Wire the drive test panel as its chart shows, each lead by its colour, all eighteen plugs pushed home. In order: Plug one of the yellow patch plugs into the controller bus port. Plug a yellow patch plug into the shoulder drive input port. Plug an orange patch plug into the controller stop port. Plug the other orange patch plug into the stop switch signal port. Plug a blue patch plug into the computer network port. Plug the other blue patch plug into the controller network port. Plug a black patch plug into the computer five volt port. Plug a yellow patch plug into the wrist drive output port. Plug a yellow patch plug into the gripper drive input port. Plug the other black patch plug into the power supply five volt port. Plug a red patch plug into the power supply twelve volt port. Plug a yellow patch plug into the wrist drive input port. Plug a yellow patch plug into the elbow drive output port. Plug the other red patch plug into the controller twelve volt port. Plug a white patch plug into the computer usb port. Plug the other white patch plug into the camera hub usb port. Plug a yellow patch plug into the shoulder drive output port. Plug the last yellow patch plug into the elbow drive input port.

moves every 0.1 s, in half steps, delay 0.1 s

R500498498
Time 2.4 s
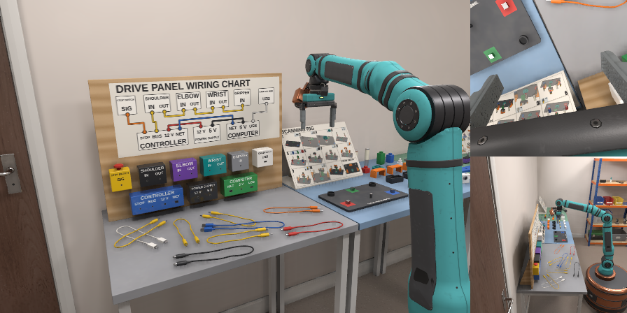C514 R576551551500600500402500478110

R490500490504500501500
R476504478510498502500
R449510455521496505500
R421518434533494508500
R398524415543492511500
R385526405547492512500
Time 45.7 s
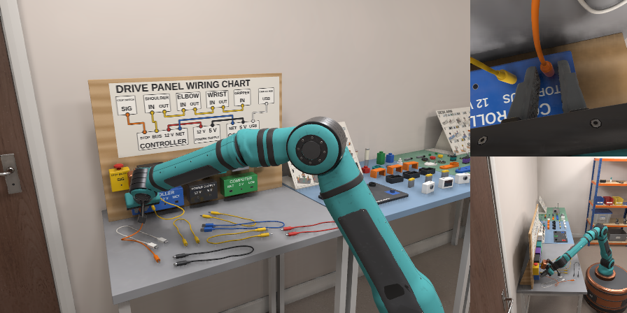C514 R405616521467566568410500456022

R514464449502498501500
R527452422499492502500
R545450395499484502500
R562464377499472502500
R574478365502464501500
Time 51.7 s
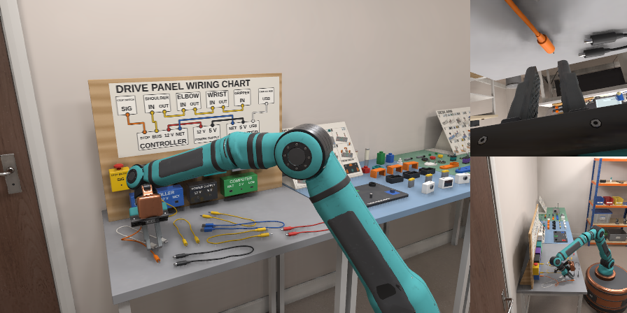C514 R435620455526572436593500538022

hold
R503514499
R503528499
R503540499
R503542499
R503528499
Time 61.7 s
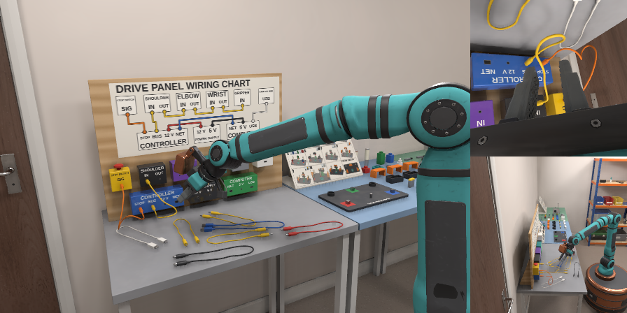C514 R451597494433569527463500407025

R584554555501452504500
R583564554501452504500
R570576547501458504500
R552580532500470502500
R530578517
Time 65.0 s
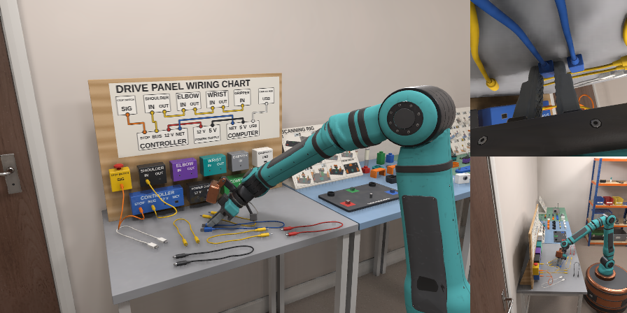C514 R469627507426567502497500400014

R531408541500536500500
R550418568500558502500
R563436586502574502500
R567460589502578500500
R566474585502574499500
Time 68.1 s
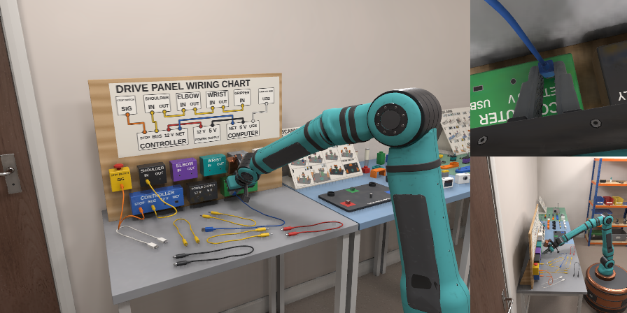C514 R491617559469565569409500459014

hold
hold
hold
R499498508
R495498515
R493498521
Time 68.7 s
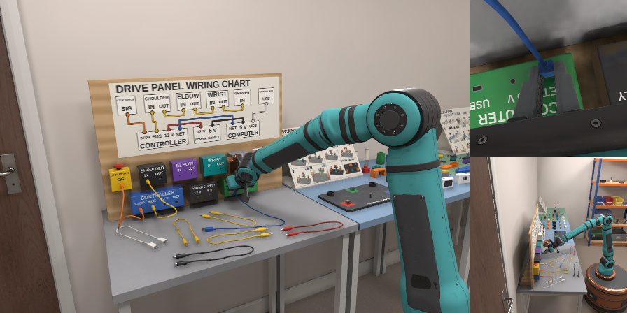C514 R491617559469565569409500459014

R492498523
hold
hold
R500498504
R502498501
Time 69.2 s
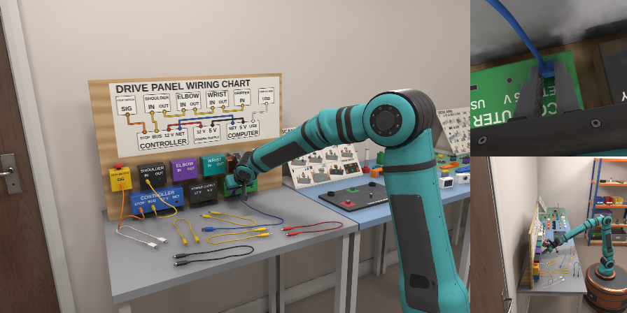C514 R490617561469566568409500459014

R503498497
R504498495
hold
hold
R503498497500500500514
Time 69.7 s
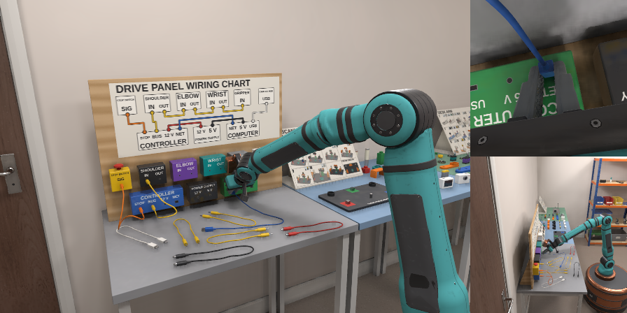C514 R490617561468565569409500458014

R503498497500500500511
hold
hold
R502494496
R507482484
R512468468500498500500
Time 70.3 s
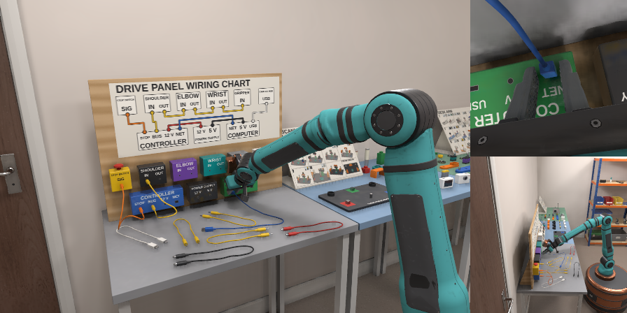C514 R490617561468565569409500458025

R511452443500488500500
R501446426498476499500
R489454420498466499500
R479466424498460499500
R472476428500458500500
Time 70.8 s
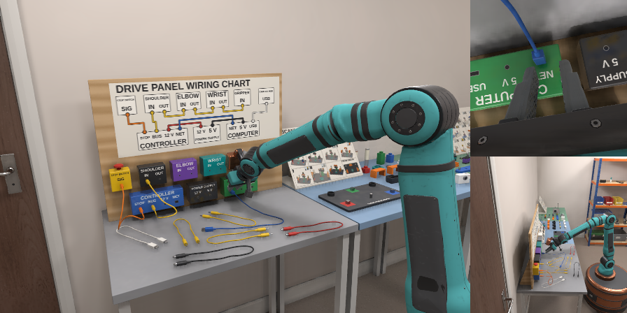C514 R491609550462565565413500450025

R468480431500456500500
R468482429500454500500
R465484424500450500500
R459486412499444501500
R454490401499436501500
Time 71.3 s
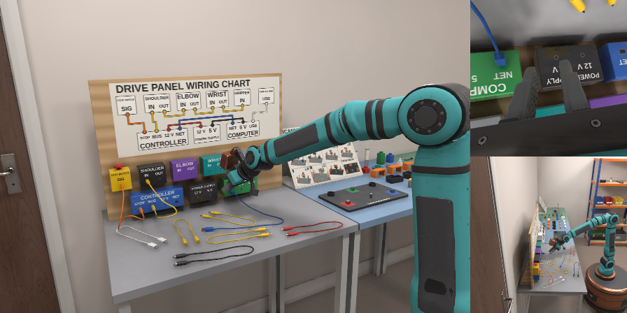C514 R485606537445566551432501427025

R449496387498426501500
R447502377498420501500
R447512370498416501500
R450522369497416499500
R460542391498430501500
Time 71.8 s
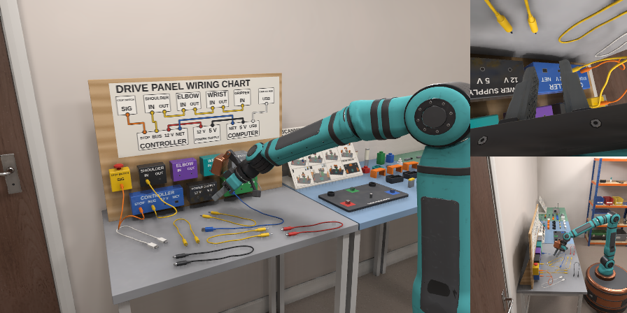C514 R475606515428567520474501404025

R471560417498446500500
R484570451498468500500
R492566474
R499544490
R502524496
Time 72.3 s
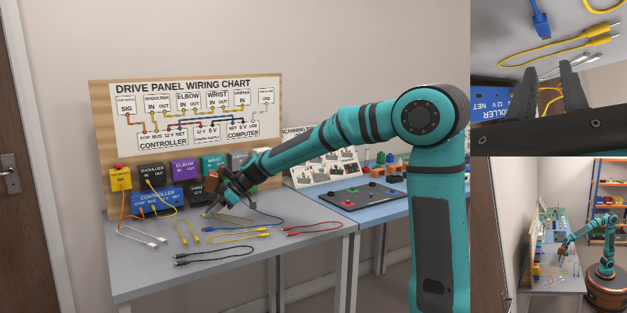C514 R469617499426567494508501400025

R504506498500498500500
hold
hold
hold
R504514498500502500500
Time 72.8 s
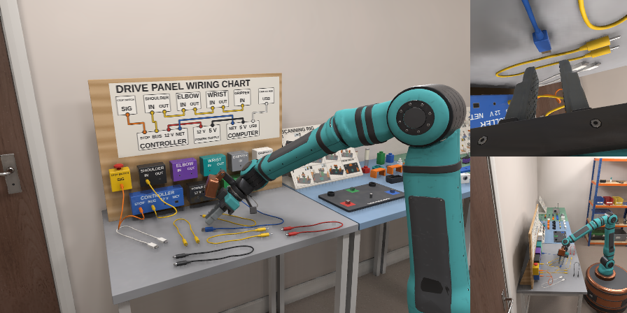C514 R469620499426567493510500400025

R508528501
R508540501
R506540501500502500500
R504528498
hold
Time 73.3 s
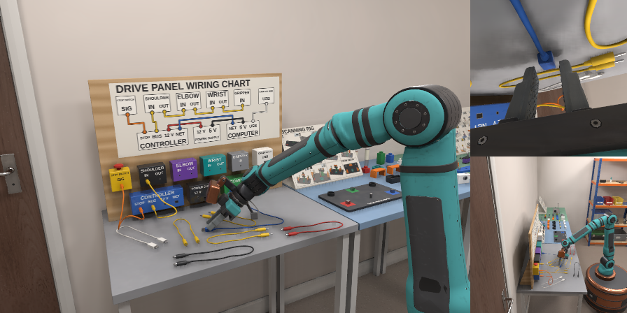C514 R470626499426567494509500400025

R502504498
hold
R502498498500500500475
hold
hold
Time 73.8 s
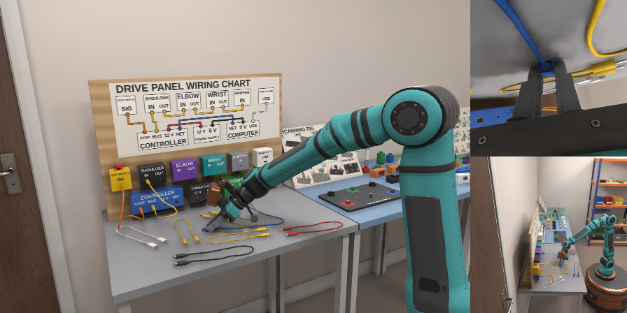C514 R470628499426567494508500400014

hold
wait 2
R502476500
R500454502500504500500
R489424509500516500500
R477410516500532500500
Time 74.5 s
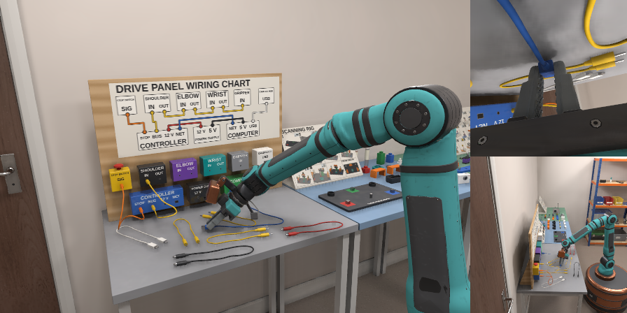C514 R470624499426567494507500400014

R460418530500552500500
R449438537502566500500
R448460539502568502500
R453472537502564502500
R462480530503556503500
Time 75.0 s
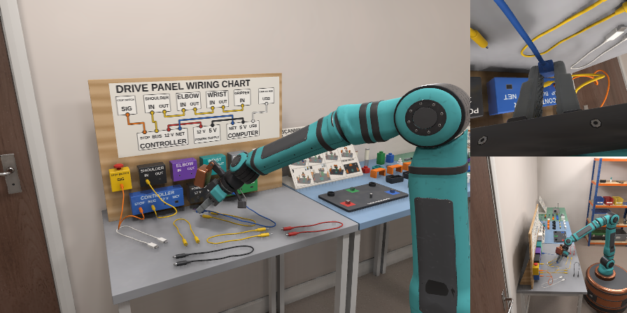C514 R461611506430568521471500404014

R467486526503548503500
R470488522503542503500
R474490520501538502500
R476494519501536502500
R478496517500536500500
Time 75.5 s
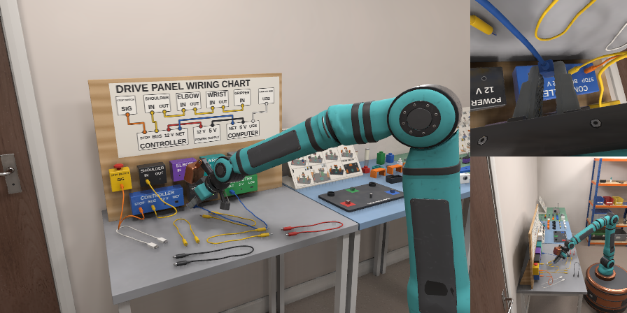C514 R455609511439567542443500418014

R477496519501538502500
R474496521500542500500
R469502528500550500500
R462504538501556501500
R459510547502552501500
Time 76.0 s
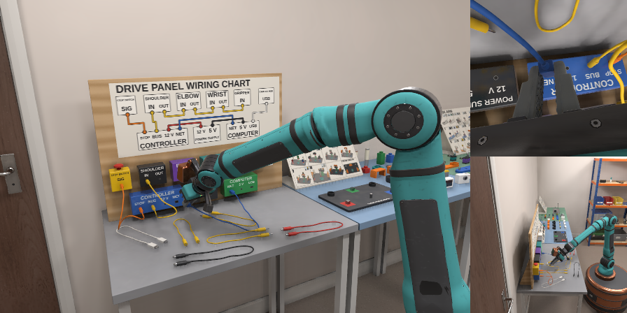C514 R449610515453568557422500437014

R461514553503544502500
R465520556502530501500
R471522557502518501500
R476522553
R480518548
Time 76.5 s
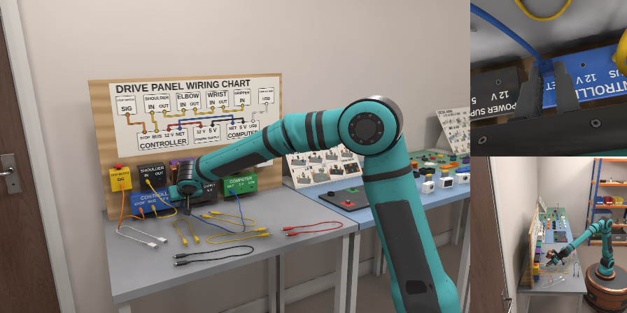C514 R441614526469567567409500458014

R487514534
hold
R498500505
hold
hold
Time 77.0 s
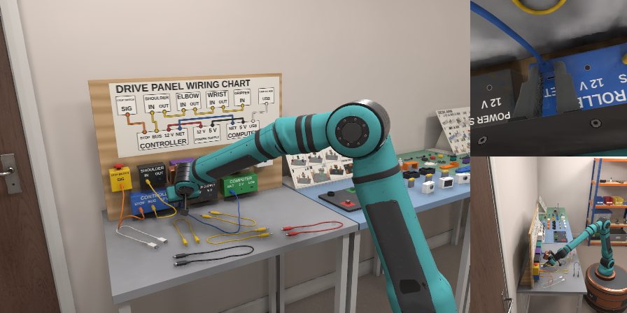C514 R439616532469567568409500458014

hold
hold
R501498503
R499498508
R497498512
R497496512
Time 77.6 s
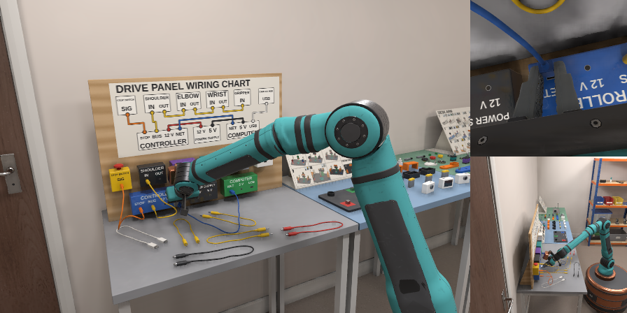C514 R438617532469567568409500458014

R499494508
R499494506
R500494504
hold
hold
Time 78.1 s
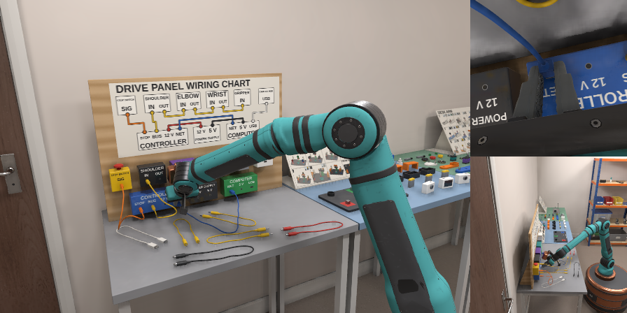C514 R438617534469567568409500458014

hold
R499496508
R495496515
R493496521
R492496523
hold
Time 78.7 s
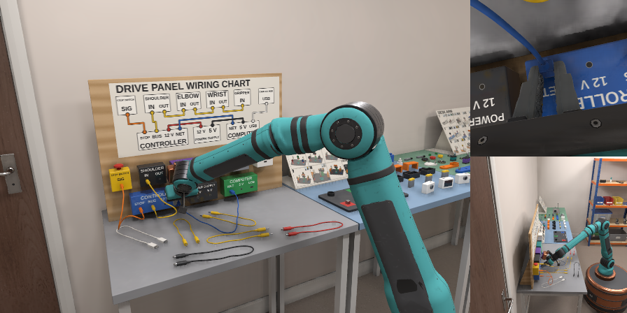C514 R437617536469567567409500458014

hold
R500496504
R502496501504500502500
R503496497
R504496495
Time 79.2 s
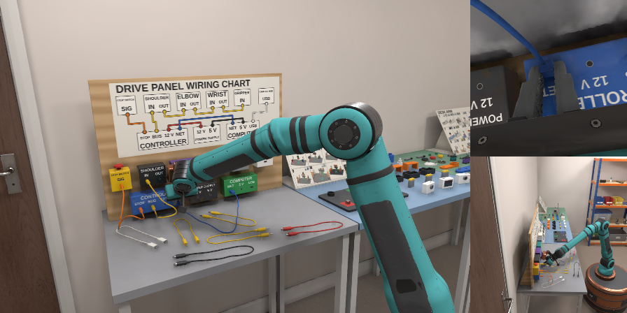C514 R437617536469567567409500458014

hold
hold
R503496497500500500514
R503496497500500500511
hold
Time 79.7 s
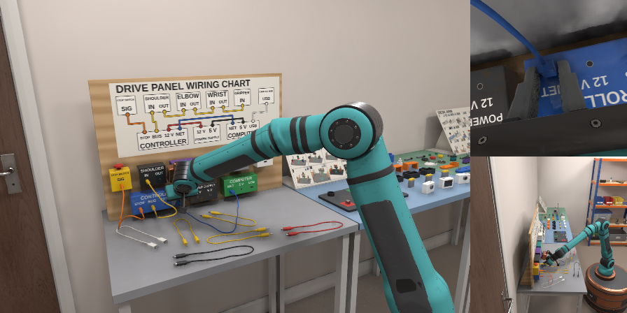C514 R437616536469567568409500458028

hold
R503496497
R509484484
R515468467500498500497
R523452436500488500500
R527444407500474500500
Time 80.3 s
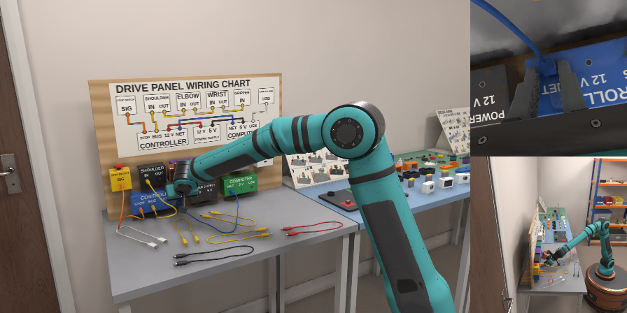C514 R437615534469567568409500458022

R527450382500456500500
R525460369500442500500
R522470371500436500500
R520478376500438500500
R519482387500442500500
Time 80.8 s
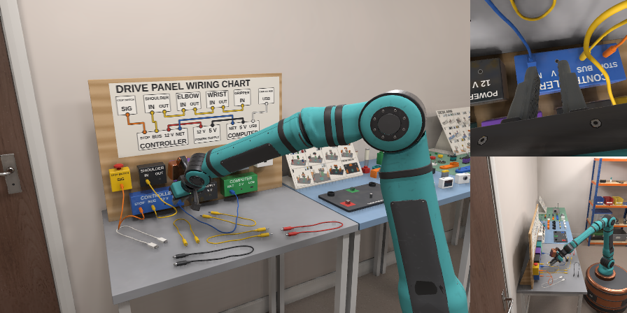C514 R442607513451567557424501434022

R517486394499446501500
R516490398498448501500
R517494400498450501500
R518498392498446501500
R521500385498442501500
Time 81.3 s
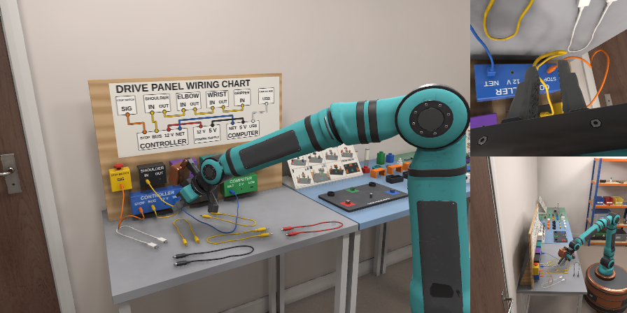C514 R446605492434567535453501412022

R523504369498436501500
R527508359498430501500
R530514352498428500500
R532524355498428500500
R527540380498440500500
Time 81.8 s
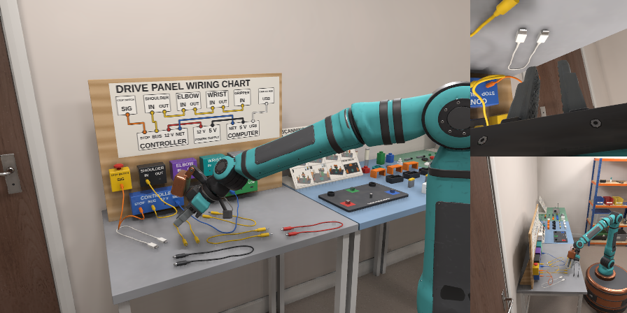C514 R450606467426567505494501400022

R519558411498454500500
R513566447
R507562473498486500500
R504542491
R503522497
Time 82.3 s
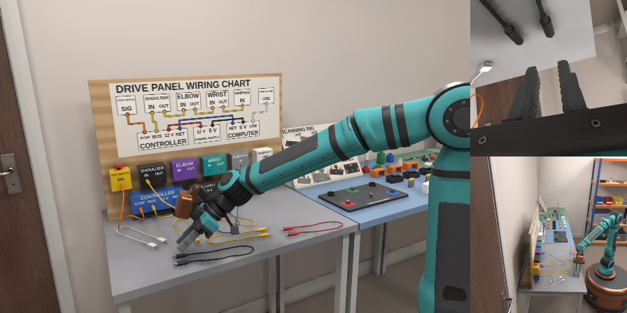C514 R454617450428567483523500403022

hold
hold
hold
R503512495500498502500
R505526489501496502500
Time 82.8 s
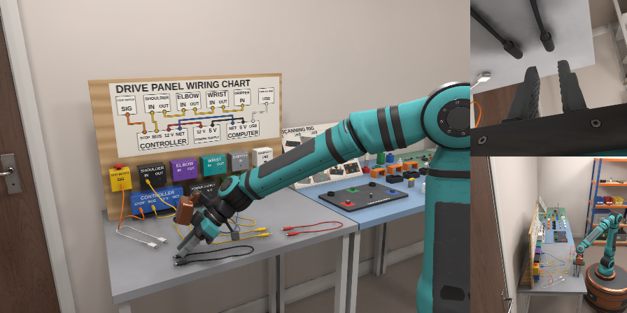C514 R454620449428567482524500403022

R505540489
R504540493
R503528497
hold
hold
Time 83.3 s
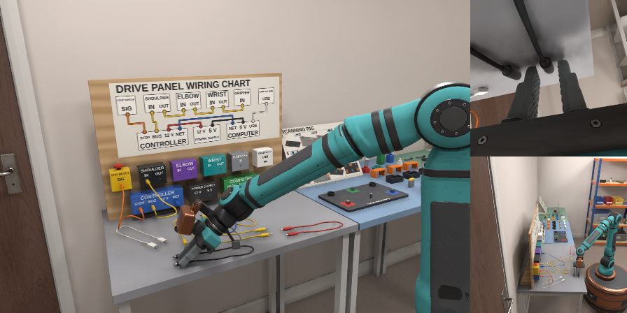C514 R454627448428567481526501403022

hold
R501498498500500500478
hold
hold
R502498499
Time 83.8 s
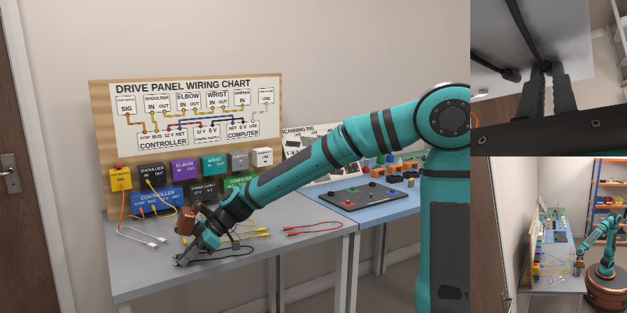C514 R454627448428567481526500403010

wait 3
R502476499
R502450501
R503414505500506500500
R503388513500512500500
R503364528500528500500
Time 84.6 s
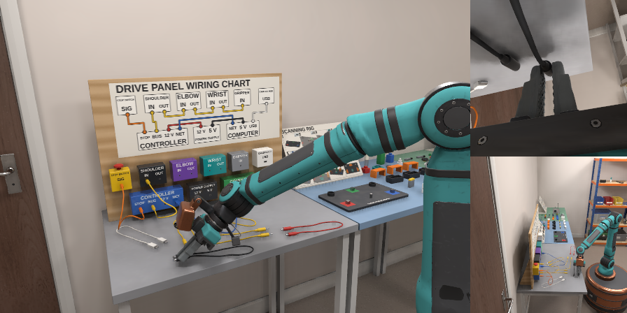C514 R454622448428567481525500403010

R504350542500540500500
R505340554500552500500
R505334559502556502500
R506332559502558502500
R506330554502558502500
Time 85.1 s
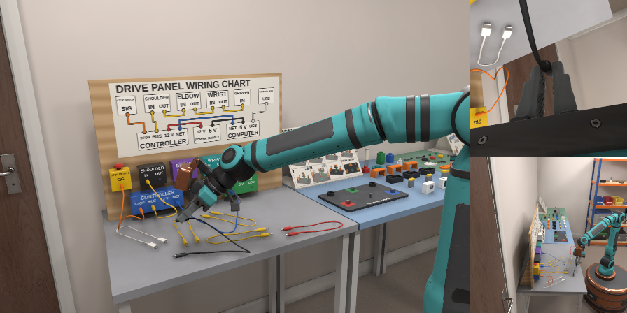C514 R455594456426567500500500400010

R508328546502560502500
R508328537502560502500
R507326529500560502500
R508324525501560502500
R509326522500560500500
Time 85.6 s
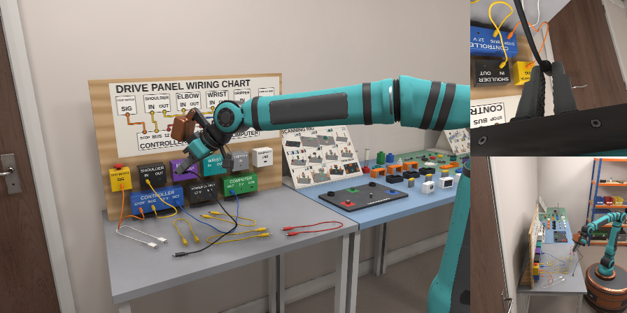C514 R456560465432567529461500408010

R510326519502560499500
R510326520502560499500
R510326520503560500500
R512326519501560501500
R517332519501558501500
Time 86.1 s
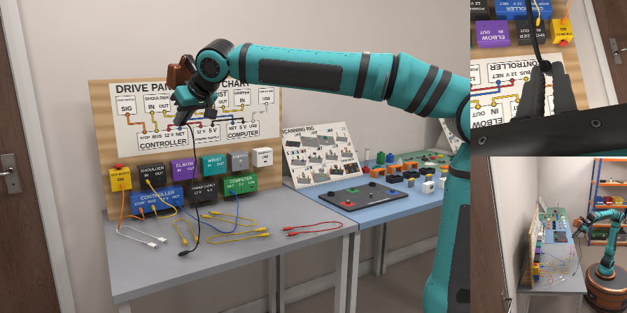C514 R457526470449567554428500431010

R541354536500552500500
R571386556501542498500
R606434580501528498500
R631474596
R644502603
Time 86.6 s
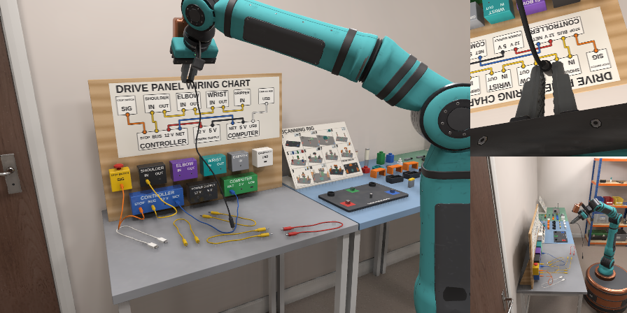C514 R466500478469567567409499458010

R648514606
R646518606
R646520606
R648518607
R650520606
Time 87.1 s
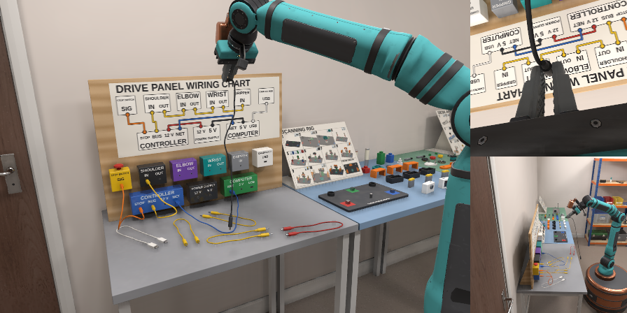C514 R494501500470567568408500460010

R650518606
R649518608
R648518607
R647520609
R648520607
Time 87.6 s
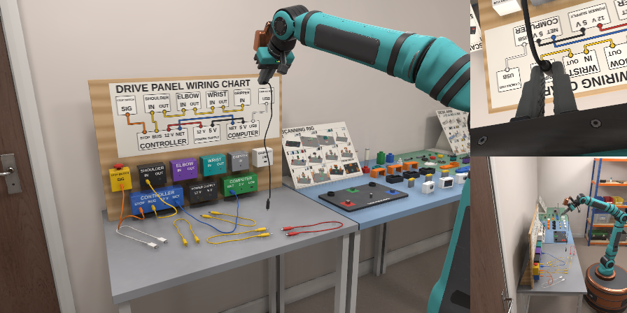C514 R523505522470567568408499460010

R644524606
R626550592
R601584574
R561622546
R526648520
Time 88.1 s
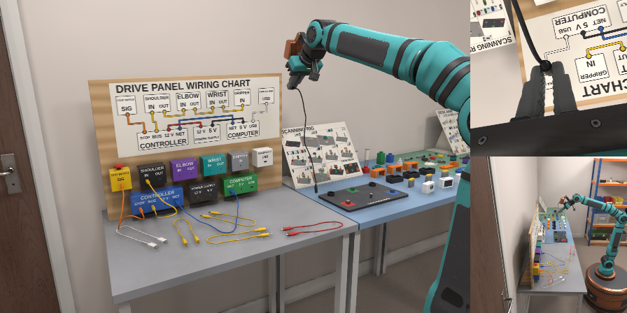C514 R550513541470567568408500460010

R492660499
R467660486
R444654478
R427650473
R416644468
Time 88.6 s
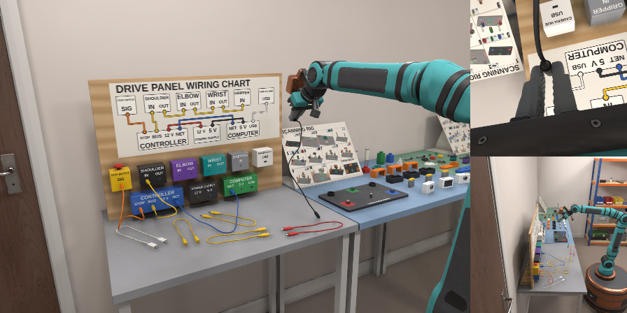C514 R549543543471566569408500461010

R414642468
R412638476
R414638487
R417634506
R420632525
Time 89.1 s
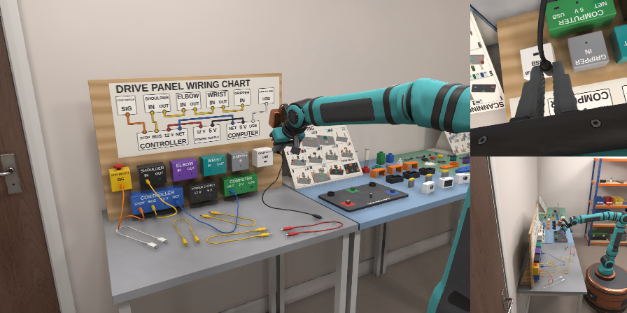C514 R532571538471567569408500461011

R423628537
R423628543
R426624547
R429614548
R439592550
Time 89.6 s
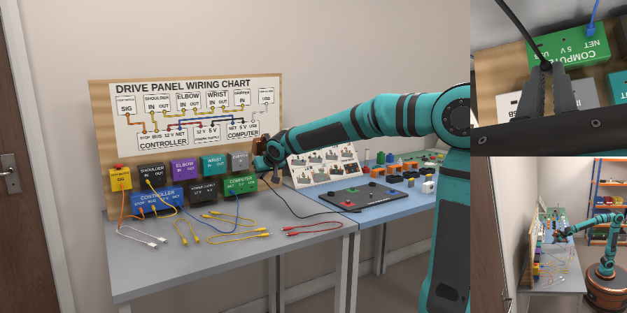C514 R516598545471567568408500461011

R452570551
R463548551
R469536552
R473528552
R478524547
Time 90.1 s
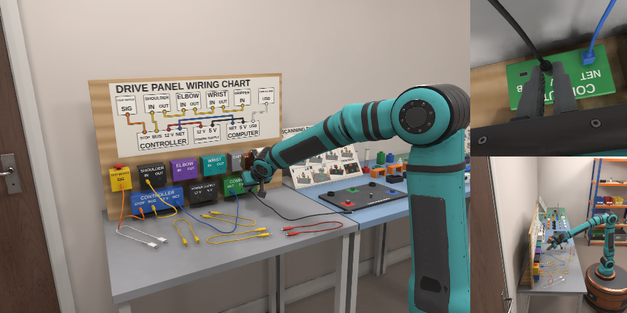C514 R506613556471567568408500460011

R486514533
hold
R500498504
hold
hold
